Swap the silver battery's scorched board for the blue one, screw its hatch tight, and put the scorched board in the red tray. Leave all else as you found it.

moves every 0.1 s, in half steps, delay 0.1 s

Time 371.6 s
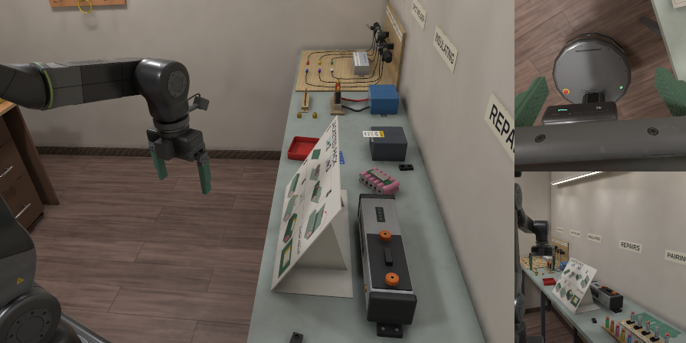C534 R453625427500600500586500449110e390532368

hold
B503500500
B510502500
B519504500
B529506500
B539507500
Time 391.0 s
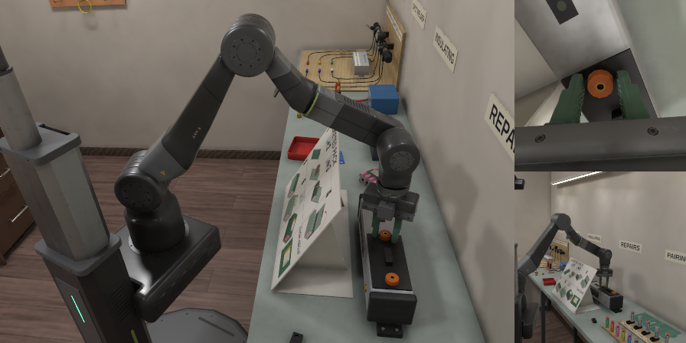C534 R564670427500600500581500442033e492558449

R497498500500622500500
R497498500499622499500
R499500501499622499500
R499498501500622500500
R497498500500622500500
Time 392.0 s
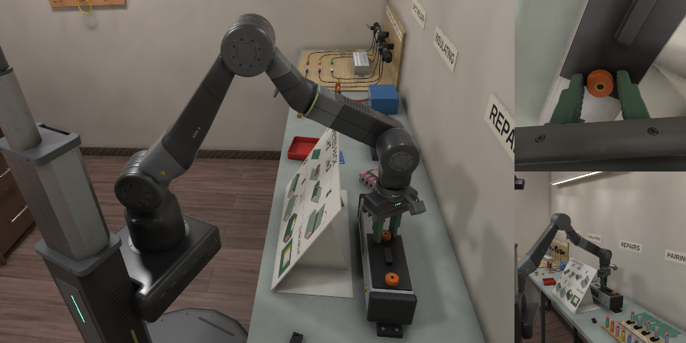C534 R564670427500600500404500472033e492558449

R497498500500622500500
R499498501500614500466
R500498500500572500500
R499500501499528499500
hold
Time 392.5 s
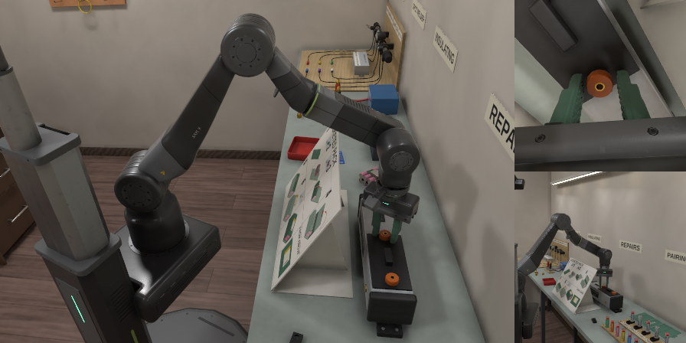C534 R564670427500600500423500564033e492558449

R497498500500500500500
hold
R497498500500492500500
R497498500500450500500
R497498500500404500500
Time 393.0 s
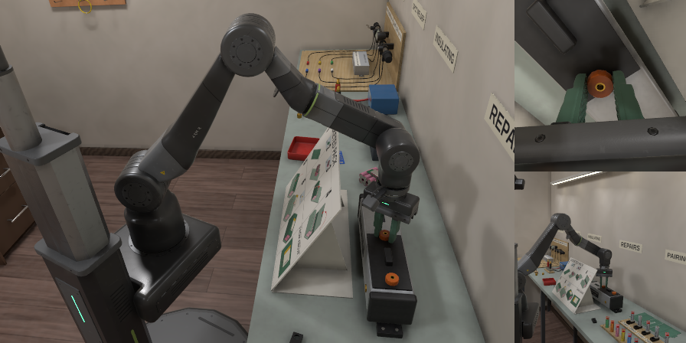C534 R564670427500600500421500561025e491558449

R497498500500382500500
R497498500500378500500
R497498500500378500500
R497498500500378500500
R497498500500378500500
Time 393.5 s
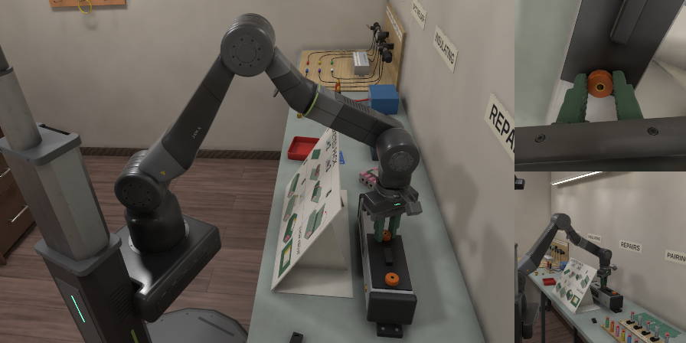C534 R564670427500600500404500470025e491558449

R497498500500376500500
R497498500500376500500
R497498500500378500500
R497498500500378500500
R497498500500378500500
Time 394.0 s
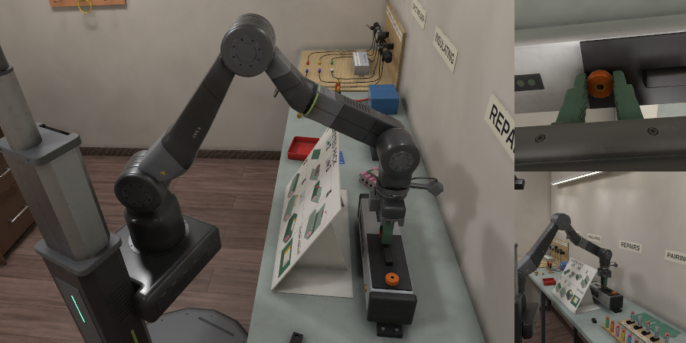C534 R564670427500600500496500400025e491558449

R497498500500378500500
R497498500500376500500
R497498500500376500500
R497498500500378500500
R497498500500378500500
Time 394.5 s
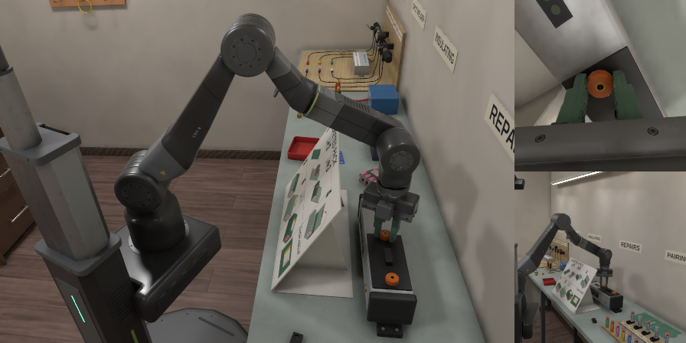C534 R564670427500600500589500454025e492558449

R497498500500378500500
R497498500500378500500
R497498500500378500500
R497498500500376500500
R497498500500384500510
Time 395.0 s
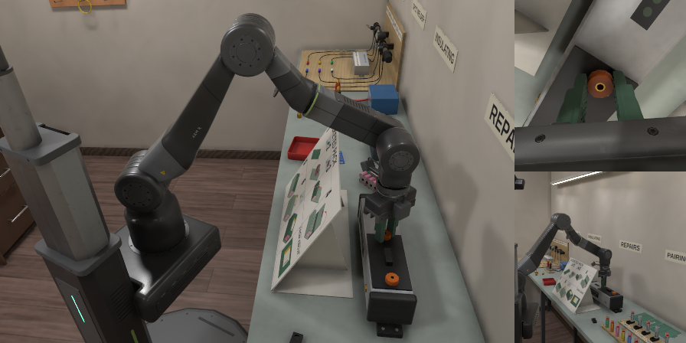C534 R564670427500600500581500559025e491558449

R497498500500428500509
R497498500500472500500
hold
hold
hold
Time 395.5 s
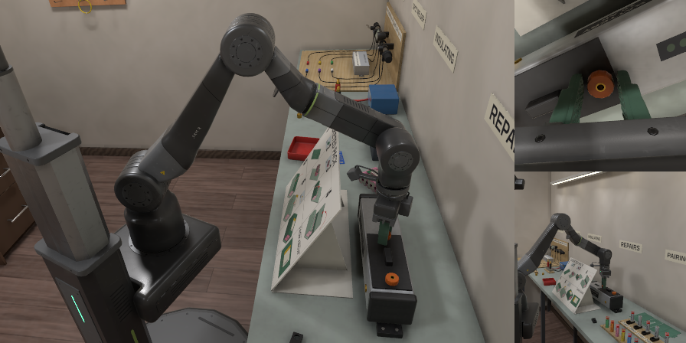C534 R564670426500600500547500588034e491558449

R499498501500510500500
R499498501500550500500
R499500501500594500500
R497500500500618500500
R497498500500622500500
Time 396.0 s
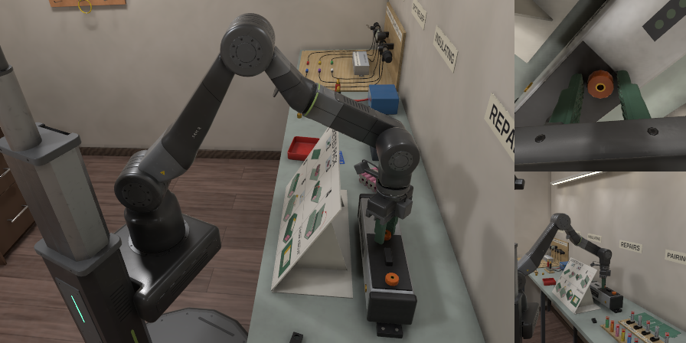C534 R564670427500600500582500558034e491558449

R499498499500622500500
R500498500500624500500
R499498501500624500500
R499498501500622500500
R497498500500622500500
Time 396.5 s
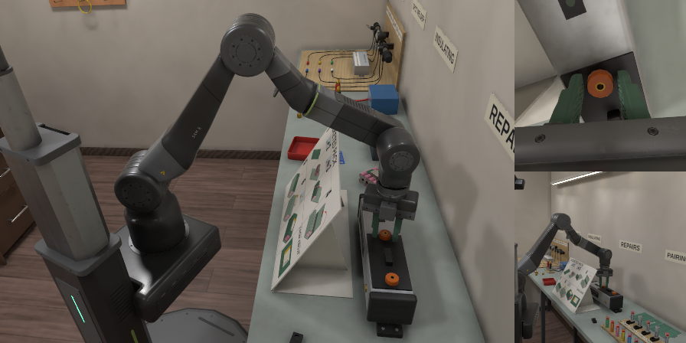C534 R564670427500600500587500451034e491558449

R497500500500622500500
R497500500500622500500
R499498501500622500500
R499498501500622500500
R499498501500622500500
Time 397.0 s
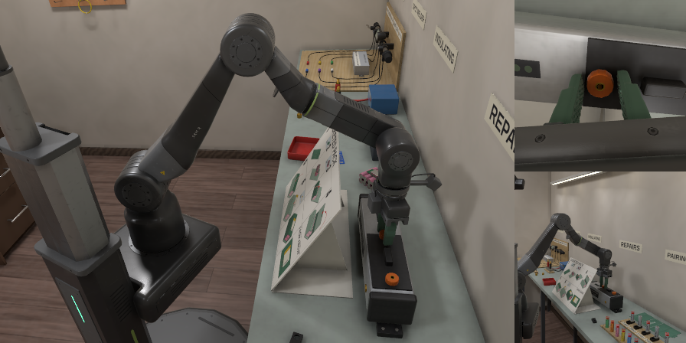C534 R564670427500600500494500400034e491558449

R497498500500622500500
R497498500500624500500
R497498500500624500500
R500500500500622500500
R500500500500622500500
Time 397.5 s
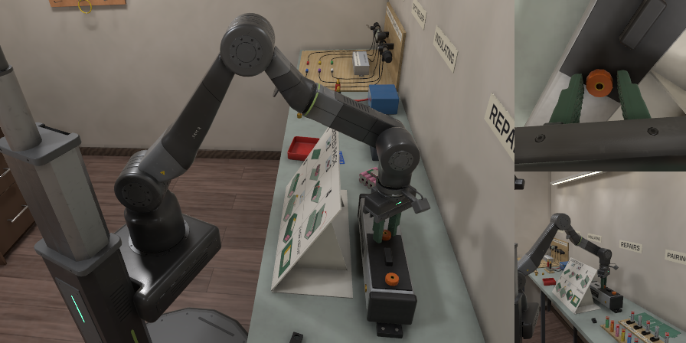C534 R564670427500600500407500462034e491558449

R497498500500622500500
R497498500499622499500
R497498500499614499466
R499498501500574500500
hold
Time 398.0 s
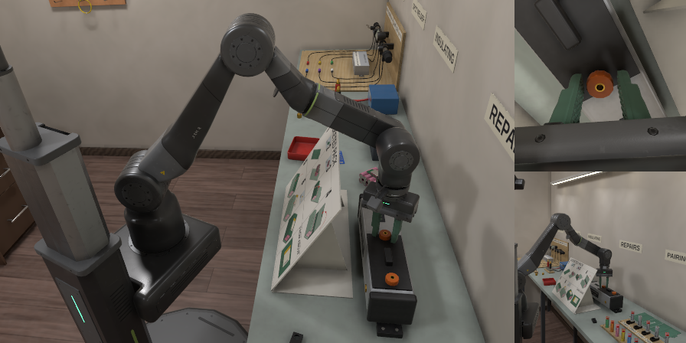C534 R564670426500600500421500562034e491558450

hold
hold
hold
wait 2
R497500500500450500500
R497500500500400500500
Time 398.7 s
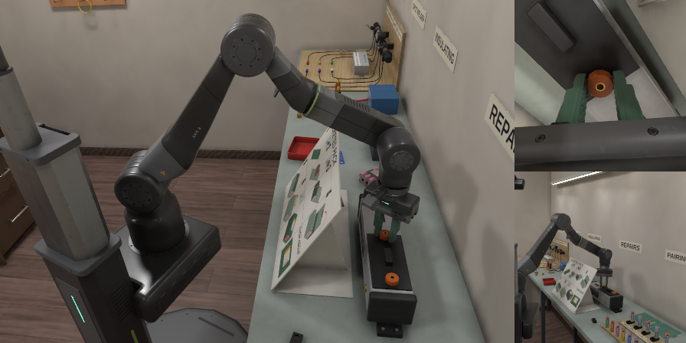C534 R564670426499600500422500563026e492558449

R497498500500380500500
R497498500500378500500
R497500500500378500500
R497500500500378500500
R497500500500378500500
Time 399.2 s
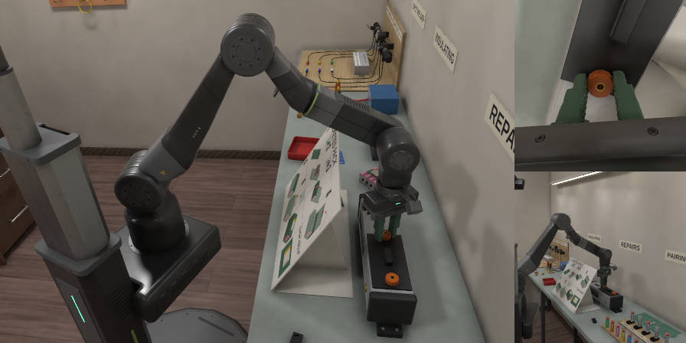C534 R564670426500600500408500460026e491558450

R497500500500378500500
R497498500500378500500
R497498500501376501500
R497498500501376501500
R497498500500378500500
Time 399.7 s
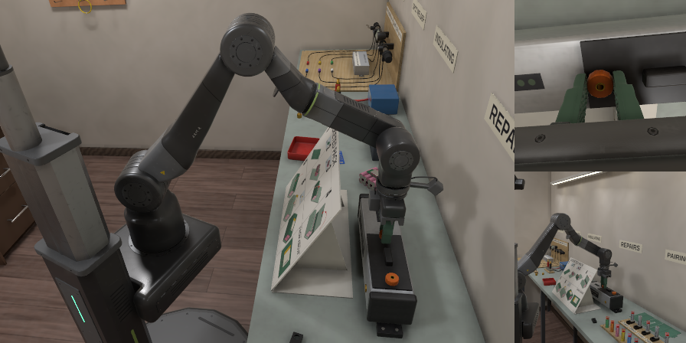C534 R565669427500600500497500400026e491558449

R497498500500378500500
R497500500500378500500
R497500500500378500500
R497498500500378500500
R497498500500376500500
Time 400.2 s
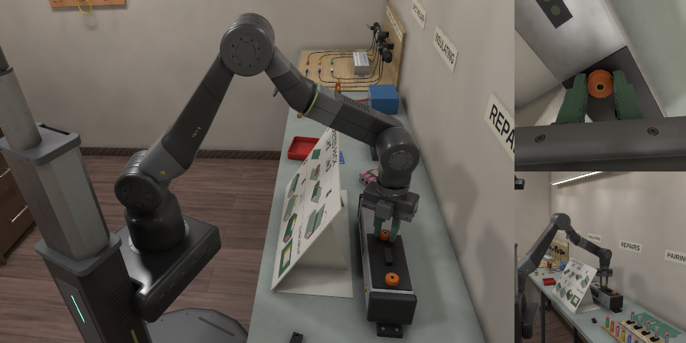C534 R564669427500600500588500453026e491558449

R497498500500376500500
R497500500499378501500
R497500500500378500500
R497500500500378500500
R497500500499386501510
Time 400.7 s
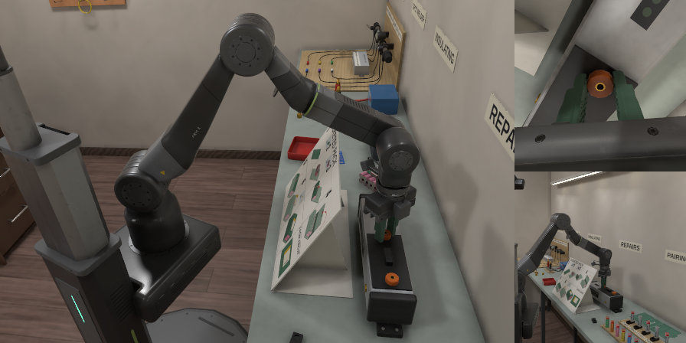C534 R564669427500600500581500559026e491558449

R497500500500426500508
hold
hold
R499498501499508501500
R499498501500550500500
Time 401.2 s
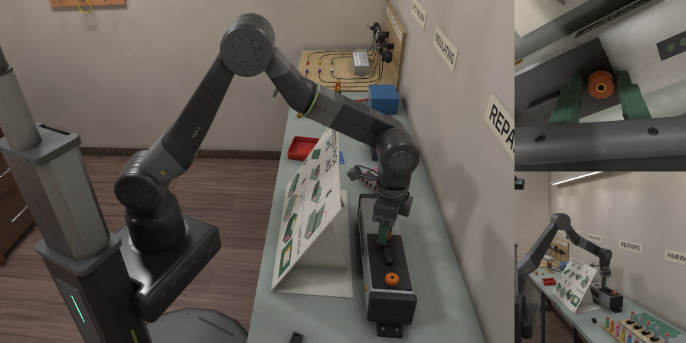C534 R564670426500600500548500588035e491558449

R499498501500594500500
R499498499500618500500
R499498499499622499500
R497498500499622499500
R497498503500622500500
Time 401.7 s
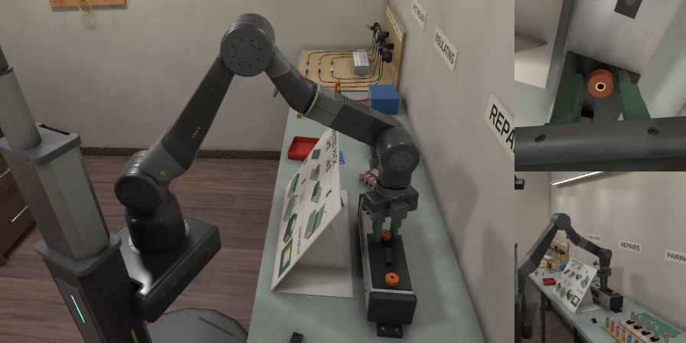C534 R564670426500600500599500517034e491558449

R499498501500622500500
R500498500500622500500
R497498500500624500500
R497500500500624500500
R497500500500622500500
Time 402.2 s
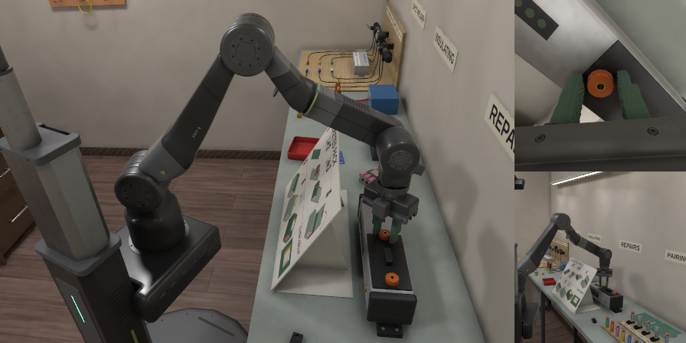C534 R564669427500600500557500418034e491558450

R499498501500622500500
R499498501500622500500
R499498501500622500500
R499498499500622500500
R499498499500622500500
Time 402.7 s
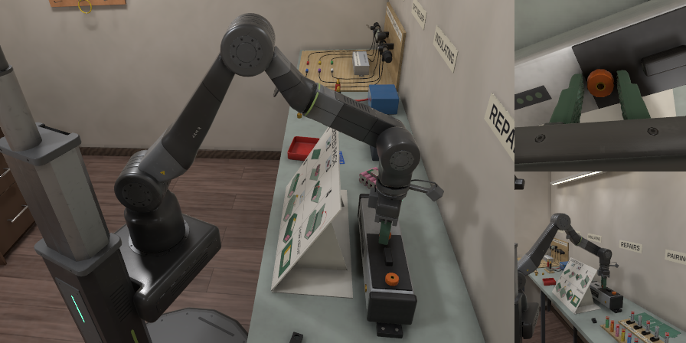C534 R564669427499600500452500412034e491558450

R497500500499622499500
R499500501499624499500
R499498501501624499500
R497498500501622499500
R497498500500622500500
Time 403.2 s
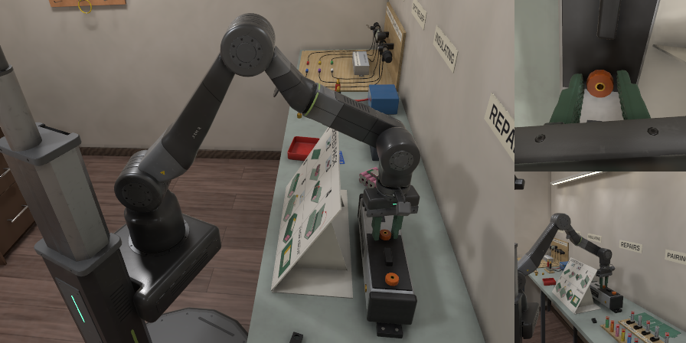C534 R564670427500600500400500506034e491558449

R499498501500622500500
R499498501500622500500
R497498500500614500466
R497498500500572500500
R499500501499528499500
